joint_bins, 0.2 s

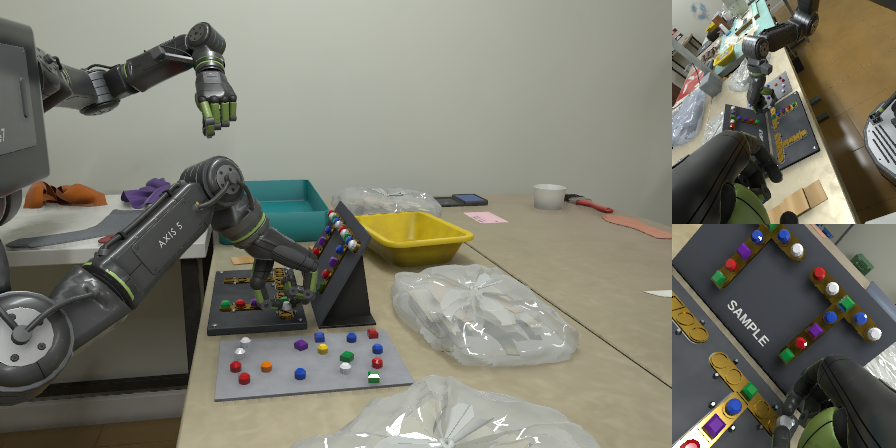R joints 29 22 -42 112 18 -85 32, 467 -74 782, -1 0 -100, 96 28 -1, 3, tips 18 33 106, 18 58 108, 7 43 69, -10 41 62, -21 40 56. L joints 32 82 -12 111 121 -89 -51, 342 338 997, 0 0 -100, -17 99 0, 17, tips 17 -25 106, 17 -70 108, 6 -44 74, -10 -40 66, -21 -39 59. Torso joints 361. Base. Camera 420 -847 1098, 15 96 -23, 99 -15 0

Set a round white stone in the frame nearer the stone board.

128 127 128 127 128 127 129 1 128 128 128 128 128 128 128 128 128 128 128 128 128 128 128 128 128 128 128 128 128 128 46 128 128 128 128 128 128 128 128 128 128 128 128 128 128 128 128 128 128 128
